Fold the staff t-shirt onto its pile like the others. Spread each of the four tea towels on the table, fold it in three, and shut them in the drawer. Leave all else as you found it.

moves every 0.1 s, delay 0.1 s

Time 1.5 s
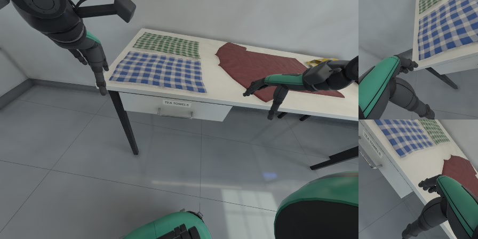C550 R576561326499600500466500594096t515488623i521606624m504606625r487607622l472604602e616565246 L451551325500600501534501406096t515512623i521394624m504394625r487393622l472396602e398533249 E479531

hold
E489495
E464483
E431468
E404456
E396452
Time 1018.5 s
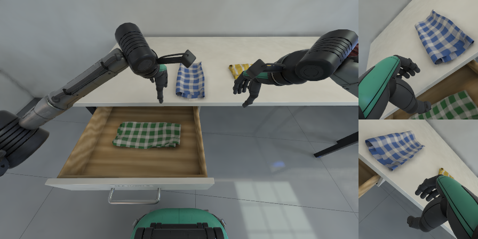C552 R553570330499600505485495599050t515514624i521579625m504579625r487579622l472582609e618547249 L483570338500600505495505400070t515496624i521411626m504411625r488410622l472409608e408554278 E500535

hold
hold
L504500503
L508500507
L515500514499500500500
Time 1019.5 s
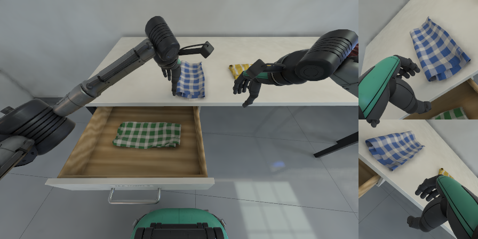C552 R553570330499600505485495599050t515514624i521579625m504579625r487579622l472582609e619547249 L496571350500600502496502400070t515496624i521411626m504411625r488410622l472409608e422552285 E500535

L527505527499500500500
L526506527
L525510526500499500500
L523514525
L520519522
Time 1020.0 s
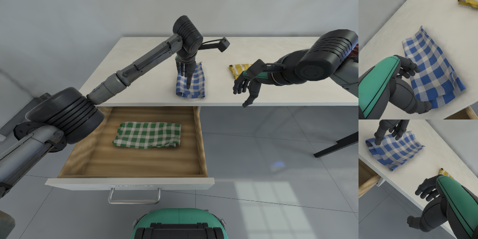C552 R553570330499600505485495599050t515514624i521579625m504579625r487579622l472582609e619547249 L510574364499600499496499400070t515496624i521411626m504411625r488410622l472409608e440548290 E500535

L517520518
L511517513
L507511508
hold
L501501501
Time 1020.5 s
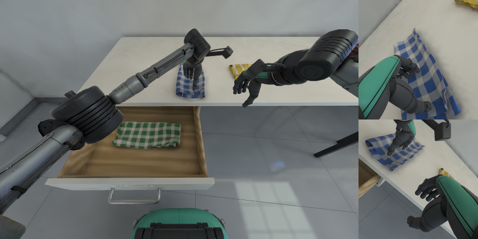C552 R553570330499600505485495599050t515514624i521579625m504579625r487579622l472582609e619547249 L516582371499600500496500400070t515496624i521411626m504411625r488410622l472409608e452547289 E500535

hold
hold
L500501499
L500503499
L500505500
L500507500
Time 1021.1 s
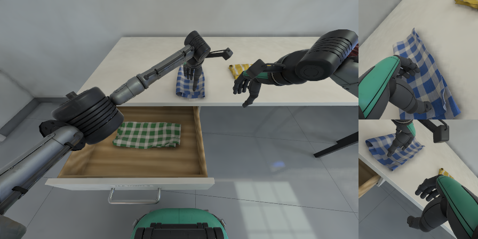C552 R553570330499600505485495599050t515514624i521579625m504579625r487579622l472582609e619547249 L516584371500600500497500400070t515496624i521411626m504411625r488410622l472409608e452547289 E500535

L500508500
L500508500e498501500
L500506500e498500500
L499504500
hold
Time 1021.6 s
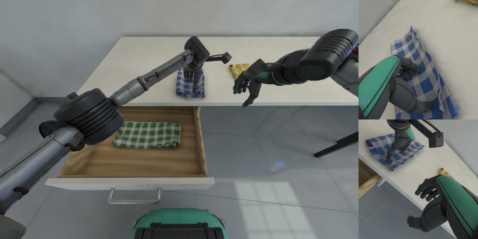C552 R553570330499600505485495599050t515514624i521579625m504579625r487579622l472582609e619547249 L516586372500600501496501400070t515496624i521411626m504411625r488410622l472409608e452548289 E500535

hold
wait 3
L498503500499501500500t501500500
L497503500499502500500i500499499
L494503500499504500500m500499501
L490502500499505500500
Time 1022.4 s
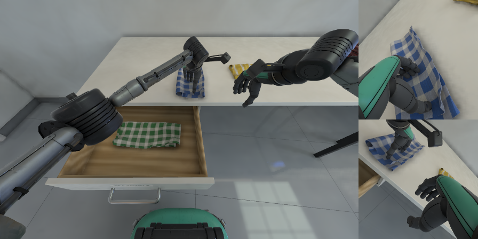C552 R553570330499600505485495599050t515514624i521579625m504579625r487579622l472582609e619547249 L516586372500600500494500400070t516496624i521411625m504411625r488410622l472409608e451548289 E500535

L487503501500507500500t499499500
L486503501500508500500
L485503501499508500500
L485503501499508500500t498500500i500501501
L486503500499509500500
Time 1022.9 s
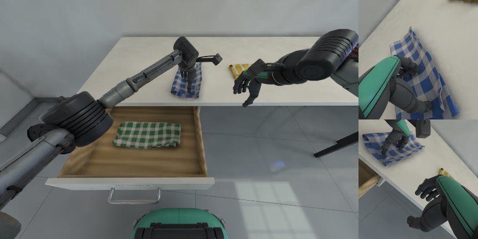C552 R553570330499600505485495599050t515514624i521579625m504579625r487579622l472582609e619547249 L511586372500600501483501401070t516496624i521410625m505410626r488410622l472409608e444550289 E500535

L486503500499509500500m499500500
L486503500499509501500
L486503500499509501500
L485503500499508500500m499500500
L485503500499508500500
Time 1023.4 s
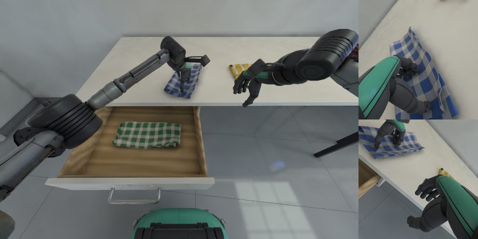C552 R553570330499600505485495599050t515514624i521579625m504579625r487579622l472582609e619547249 L504586372500600501468501405070t515496624i521411626m504410625r488410622l472409608e437551289 E500535

L485503500499508500500
L486503500499509500500m499501500
L486503500499509500500i500500499
L486502500500509500500t499500499
L486502500500508500500
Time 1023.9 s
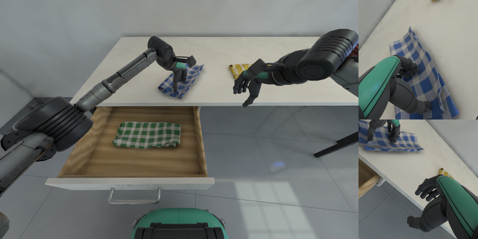C552 R553570330499600505485495599050t515514624i521579625m504579625r487579622l472582609e619547249 L497586372500600500453501412070t515496624i521411625m504410625r488410622l472409608e430553287 E500535

L486502500499509501500
L486502500499509501500t499500500
L486502499499509500500i500500501m500501501e490498498
L487502499500508500500t500500501
L488502500499506500500
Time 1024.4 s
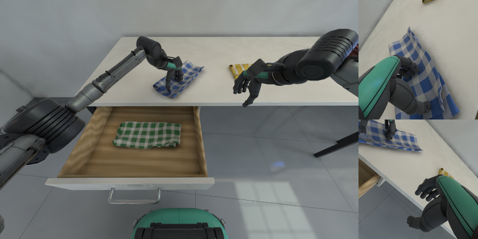C552 R553570330499600505485495599050t515514624i521579625m504579625r487579622l472582609e619547249 L491586372500600501440501420070t514495624i521410625m503410625r488410622l472409608e425552286 E500535

L492503500499504500500m501502500
L494503500499503501500
hold
Lt500501500m500502500
hold
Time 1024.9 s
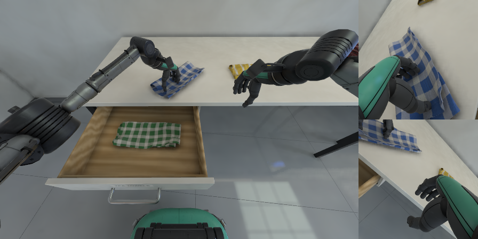C552 R553570330499600505485495599050t515514624i521579625m504579625r487579622l472582609e619547249 L488586372500600501435501424070t515495625i521410626m504410625r488410622l472409608e425552286 E500535

hold
L497503500499501500500
L495503500499502500500m500502501
L492503499500504500500
L490503499500506501500i501501499m500503500
L487503499499508501500i500499500m500502500r500501500l500501501
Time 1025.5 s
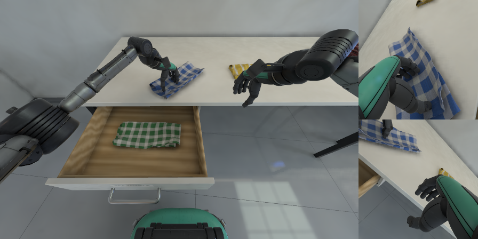C552 R553570330499600505485495599050t515514624i521579625m504579625r487579622l472582609e619547249 L486586372500600501431501428070t515496625i521411625m504410626r488410622l472409608e423552286 E500535

L485503499499509501500t500495500i500502500r500505500l500505501
L484503499499510500500t500491500i500504501m500503500
L484503499499510500500t500493500i500503500m500502500r500504500l500503500
L484503499499510500500t499497500i500502500m500503500r500503500l499500499
L485503499500510501500i500502500m500503500r500504500l499500498
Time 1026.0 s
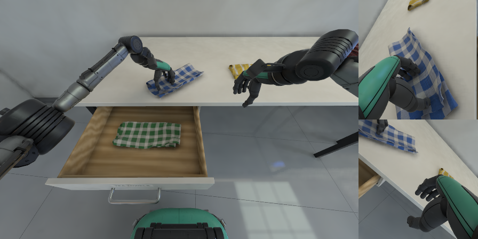C552 R553570330499600505485495599050t515514624i521579625m504579625r487579622l472582609e619547249 L480586371500600500420500440060t516488625i521413626m504412625r488416622l473418611e421552285 E500535

L484503499500510501500m500504500r500504500l499500498
L484503499499510500500
L484503499499510500500i500502500l500500499
L484503498500510500500r500501500l500501500
L484503498500510500500
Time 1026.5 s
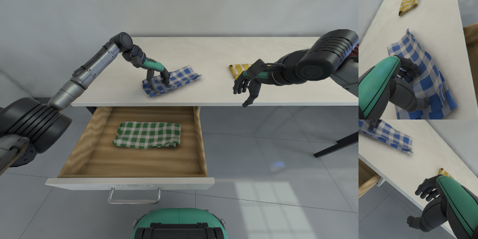C552 R553570330499600505485495599050t515514624i521579625m504579625r487579622l472582609e619547249 L472586371500600500411500455058t516488625i521414626m504415625r488420622l473418609e420551285 E500535

L483503498499510500500r500501500
L484503498500510501500m500502500r500502500l500501500
L484503498500510501500
L484503497500510500500
L483502497499510500500
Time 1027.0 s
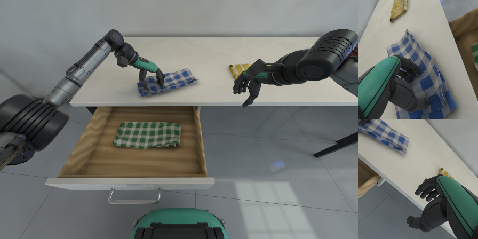C552 R553570330499600505485495599050t515514624i521579625m504579625r487579622l472582609e619547249 L465587370500600501404500471057t516488625i521415626m504416625r488422622l473419609e421549286 E500535

L483502497499510500500
L484502497500510500500i500502500
L484502497500510500500
L484502497500510500500
L485502497499510500500l500501500
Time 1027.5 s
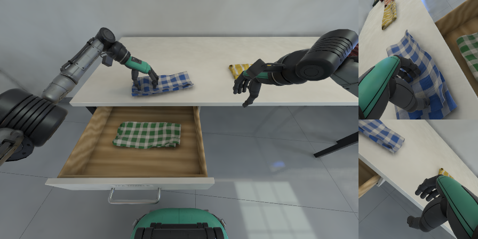C552 R553570330499600505485495599050t515514624i521579625m504579625r487579622l472582609e619547249 L458586369500600500401500486056t515488625i521416626m504416625r488422622l473420609e421547287 E500535

L487502497499508500500
L490502498500506500500m500502500
L494502498500504500500
hold
Lt500501500
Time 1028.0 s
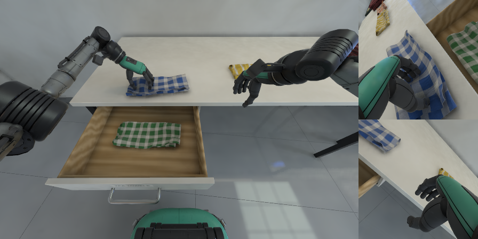C552 R553570330499600505485495599050t515514624i521579625m504579625r487579622l472582609e619547249 L453587368500600500400500496056t515487625i521416626m504417625r488422622l473420609e423543288 E500535

L499502500r500501500
hold
hold
R496500503 Li500501500
R491500507500499500500
R484500514500498500500
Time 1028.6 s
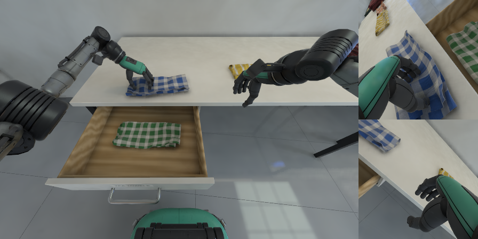C552 R553570331499600505485495599050t515514624i521579625m504579625r487579622l472582609e618547250 L453587368500600500400500497055t515487625i521416626m504417625r488423622l473420609e424543288 E500535

R477500520499497500500 Ll500501500
R471500526499496499500
R466500529499495499500
R465500530500495500500
R466501530500496500500
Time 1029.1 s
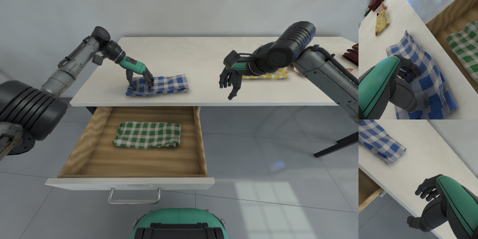C552 R539570343500600503479497598050t515514624i521579625m504579625r487579622l472582609e604554268 L453587368500600500400500497055t515487625i521416626m504417625r488423622l473421609e424543288 E500535

R467502530500496500500
R467502529500495500500
R467502529500495500500
R467503529500496500500
R467506529500496500500e467493520
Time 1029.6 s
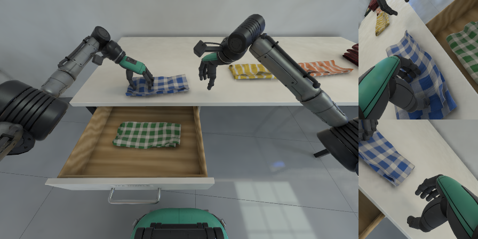C552 R521571357500600502471498596050t515514624i521579625m504579625r487579622l472582609e586553281 L453587368500600500400500497055t515487625i521416626m504417625r488423622l473421609e424543288 E500535

R468509529500495500500
R468513528500495500500
R469517528500496500500
R472518525500496500500
R476516522
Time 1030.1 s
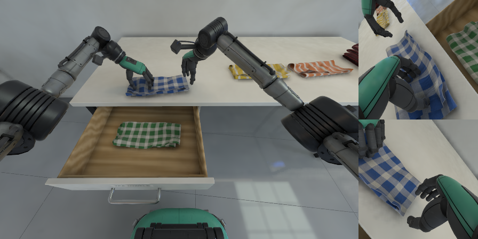C552 R505578371500600500463500593050t515514624i521579625m504579625r487579622l472582609e568550288 L453587368500600500400500497055t515487625i521416626m504417625r488423622l473421609e424543288 E500535

R483512516501498501500
R490508510
R497504505501499500500
R499501502
hold
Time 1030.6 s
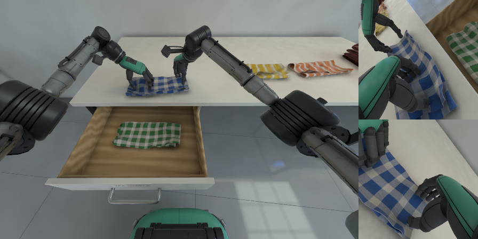C552 R499582377500600500460500592050t515514624i521579625m504579625r487579622l472582609e561549290 L453587368500600500400500497055t515487625i521416626m504417625r488423622l473421609e424543288 E500535

hold
R500502500
R500504500
R500507500
R500509500
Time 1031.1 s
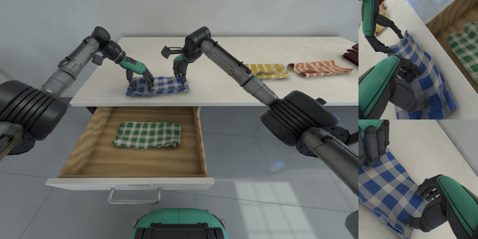C552 R498583377500600500460500592050t515514624i521579625m504579625r487579622l472582609e561550290 L453587368500600500400500497055t515488625i521416626m504417625r488423622l473421609e424543288 E500535

R500510500
R500509500
R500507500
R500505500
hold
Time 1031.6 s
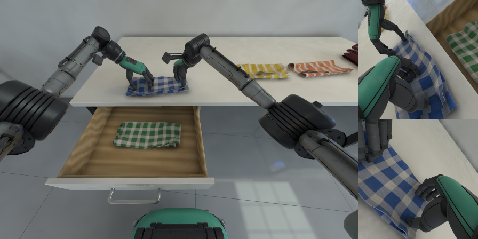C552 R499588377500600500460500592050t515514624i521579625m504579625r487579622l472582609e561552289 L453587368500600500400500497055t515488625i521416626m504417625r488423622l473421609e424543288 E500535

hold
R500502499 L499502498
R500502497 L499502497
R499502493500501500500 L499502494500501500500
R499502489 L499502492
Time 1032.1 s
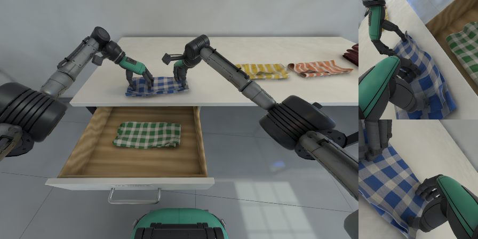C552 R498588376500600501460500592050t515515624i521579625m504579625r487579622l472582609e562553289 L453587367500600500400500497056t514488624i521417626m504418625r488423622l473421609e422544287 E500535

R499502487499502500500m500500501 L498502489500501500500t501500500
R500502485 L498502487499502500500
R499502484500502500500t501499501 L498502487e484506492
R500502484m500499500e512504496 L498502487499502500500e485506492
R499502484499502500500 L498502487
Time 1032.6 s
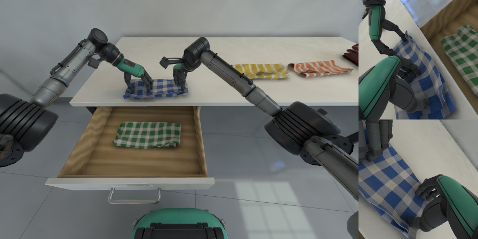C552 R498587369500600501463499593049t515515625i521579625m504580626r487579622l472582609e567555287 L453587361500600500400500499056t514488624i521417626m504418625r488423622l473421609e414548284 E500535

R499503484t501498500 L498502487500502500500
R499503484499502500500 L498502486500502500500
R499503484m500499500 L499502486499502500500
R500503484500502500500t501498500 L499502486499502500500
R499503484t501498500 L498502487
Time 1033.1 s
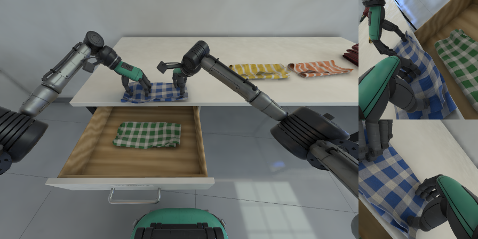C552 R498587361500600501466499594049t515515624i521579625m504580626r487579622l472582609e571558285 L452587355500600500400500503056t515489624i521417626m504418625r488423622l473421609e409552279 E500535

R500503486 L498502488499501500500
R499503487499501500500t501497500 L498502490499502500500
R499503491 L499502493
R500503494 L499502495
R500503497
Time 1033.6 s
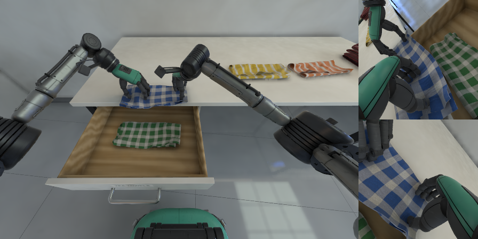C552 R497587356500600500467500594050t515514624i521579625m504580625r487579622l472582609e573559284 L452587351500600500400500505056t515489624i521417626m504418625r488423622l473421609e406553277 E500535

Rm500499499
hold
hold
R500503499500501500500
Rm501500501
hold
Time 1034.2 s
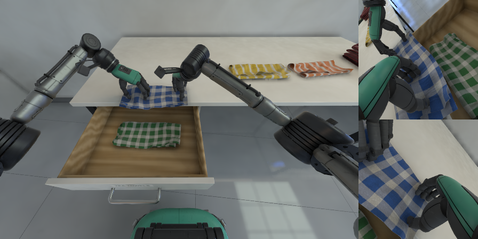C552 R497587356500600500467500595050t515514624i521579625m504579625r487579622l472582609e573559284 L451587350500600500400500505056t514488624i521417626m504418625r488423622l473421609e405554277 E500535

L500502499
R500503498
R500503495 L500502498
R501503493t501499500 L500502496
R501503492m499500500 L500502495
R501503491t500499500 L499502496
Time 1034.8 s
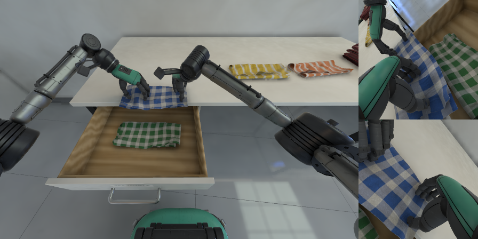C552 R497587354500600501468499595050t516514624i521579625m505579625r487579622l472582609e574560283 L452587349500600500400500505056t514489624i521417626m504418625r488423622l473421609e404554276 E500535

R500503492t500500501 L500502496
R500502494 L500502497
R500502496t499501500
Ri500500501 L499502499
hold
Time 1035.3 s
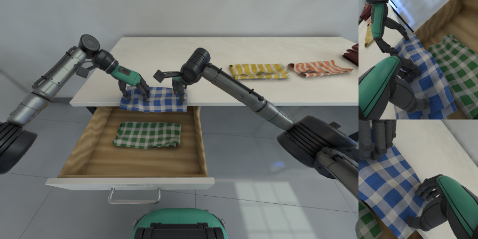C552 R497587351500600501468499595051t516514625i521579625m504580625r487579622l472582609e575561282 L452587348500600500400500505056t514489624i521417626m504418625r488423622l473421609e404554275 E500535

Ri499500501
Rm501499501
R500501499t500494500i500507500m501505501r500506500l500506500
R500497499t500490500i500513499m501511500r500510500l500510499
R501491498500501500500i500513499m501513500
R501484497502501501500i500507499m500511500
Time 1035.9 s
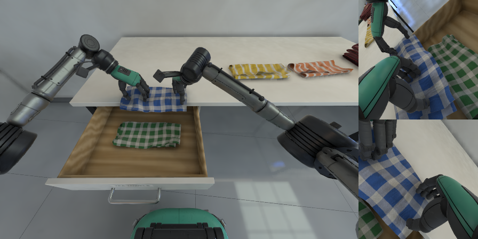C552 R497587350500600501468499595065t515507625i521588626m504587626r487587622l472590609e575561282 L452587348500600500400500505056t515489624i521417626m504418625r488423622l473421609e403554275 E500535

R501483494505502501500i500499500m500502500
R501490490509503502500m499497500e512501495
R501498486512503503500
R501501483513503504500
R500501481513502504500
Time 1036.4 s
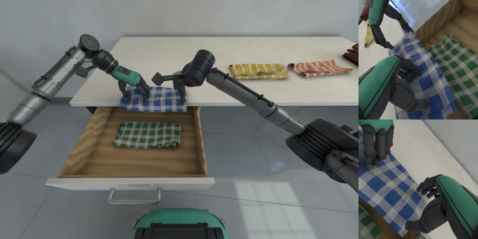C552 R498582345496598517473482595071t515504624i521590625m504590626r487589622l472592608e581562279 L452587348500600500400500505056t515489624i521417626m504418625r488423622l473421609e403554275 E500535

R500501480514502504500
R500501479514503504500
R501502480514503503500
R500501482514503503500
R500502485514503503500
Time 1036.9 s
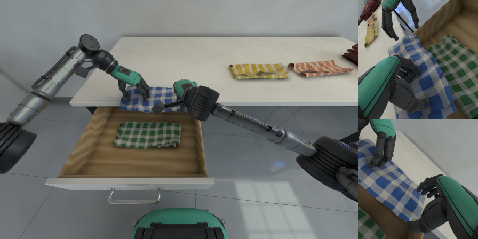C552 R498582337492592539479460589071t515504624i521590625m504590626r487589622l472592608e587568272 L452587348500600500400500505056t515489624i521417626m504418625r488423622l473421609e404554275 E500535

R500504487514503504500
R500508489514502503500e507510486
R500511490514502503500e506510486
R500514491514502503500
R500516492513502503500
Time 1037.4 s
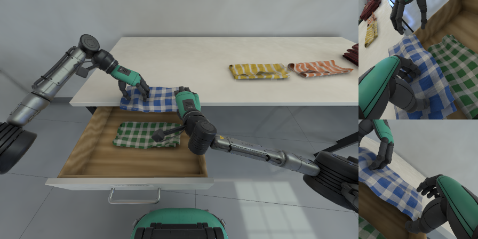C552 R498585331488577563486436576071t515504624i521590625m504590626r487589622l472592608e591575263 L452587348500600500400500505056t515489624i521417626m504418625r488423622l473421609e404554275 E500535

R500516494512502502500
R500513496510501501500
R500509497507501501500
R500505498504500501500
hold
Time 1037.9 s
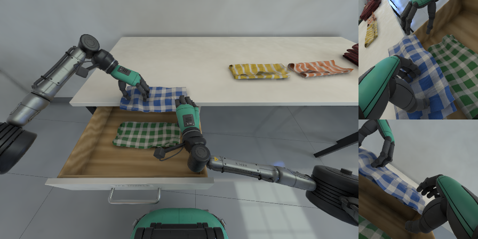C552 R498590329488566574490425565071t515504624i521590625m504590626r487589622l472592608e591579258 L452587348500600500400500505056t515489624i521417626m504418625r488423622l473421609e404554275 E500535

hold
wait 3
R500500501
hold
R500500501
hold
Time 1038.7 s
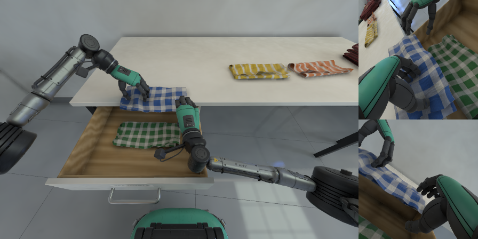C552 R498591330487566574489425565071t515504624i521590625m504590626r487589622l472592608e591579258 L452587348500600500400500505056t515489624i521417626m504418625r488423622l473421609e404554275 E500535

hold
R500501502t500495500i500505500m500505500r500506500l500504498
R500502506
R500503511
R499503515
R499503519e495497508
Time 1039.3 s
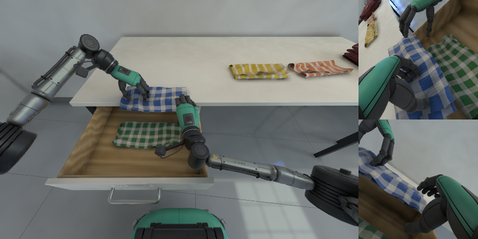C552 R498592334488566574490425565080t515499624i521594625m504594626r487595622l473592608e590579259 L452587348500600500400500505056t515489624i521417626m504418625r488423622l473421609e403554275 E500535

R498503521e494496510
R498502522
R498500522
R498499521
R498500518
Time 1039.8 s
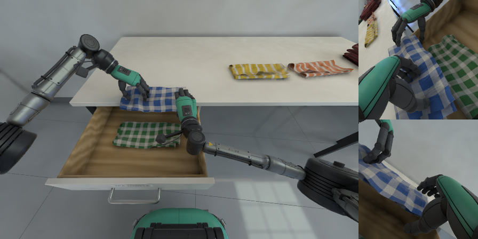C552 R497593345487566574489425565080t515499624i521594625m504594626r487595622l473592608e587577263 L452587348500600500400500505056t515489624i521417626m504418625r488423622l473421609e403554275 E500535

R499500513
R499499509
hold
hold
hold
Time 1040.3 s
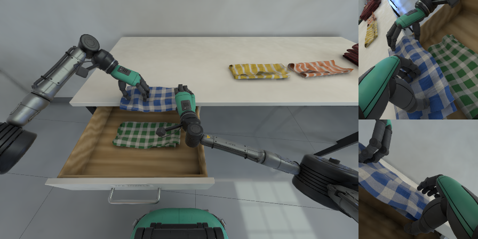C552 R497593349487566574489425565080t515499624i521594625m504594626r487595622l473592608e586577265 L452587348500600500400500505056t515489624i521417626m504418625r488423622l473421609e403554275 E500535

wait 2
R500500499t500505500i500495500m500495500r500495500l499493501
R500499498t500511500i500489500m500489500r500490500l499488501
R500497497t500512500i500488500m500488500r500489500l499489500
R500496497t500511500i500488500m500488500r500489500l500494499
R500496497t500510500i500488500m500488500r500488500l500493499
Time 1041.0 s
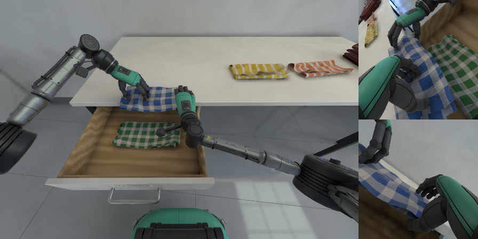C552 R497592348487566574489425565058t515510624i521583625m504583626r487585622l473579609e586577265 L452587348500600500400500505056t515489624i521417626m504418625r488423622l473421609e403554275 E500535

R500496497t500510500i500488500m500487500r500488500l500495500
R500496497t500510500i500495500m500494500r500489500l500496500
R500495497t500498500i500495500m500495500r500494500l500496500
R500495497t501506499i500495499m500497499r500493500l500492500e502496502
R500495497t501507499i500494499m500496499r500494500l500492500
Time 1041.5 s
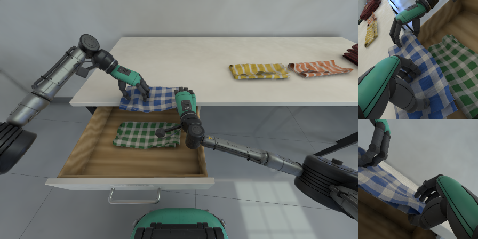C552 R497590346487566574489425565035t515519625i521569625m504569626r487568622l473570609e587577265 L452587348500600500400500505056t515489624i521417626m504418625r488423622l473421609e404554275 E500535

R501495497t501509498i500495499m500497499
R501495497t499500500i500501500m500501500r500503500l500504500
R500495497t500503500i500499500m500499500r500502500l500502500
R500496497t501512497i500495499m500497499r500498500l500498500
R500496498t500501500i500501500m501500500r500500499l499500500
